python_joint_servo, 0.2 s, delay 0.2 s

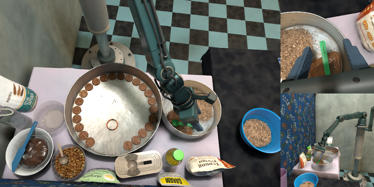R joints -32 95 48 -20 4 128, 526 442 594, 24 56 -79, 96 -5 26, 57. Camera 708 235 1262, -38 0 -93, -5 100 2
arm.servo_j([-0.558, 1.659, 0.846, -0.351, 0.069, 2.232])
arm.gripper.move(0.057)

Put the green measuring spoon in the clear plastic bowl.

arm.servo_j([-0.560, 1.885, 0.530, -0.345, 0.145, 2.269])
arm.gripper.move(0.049)
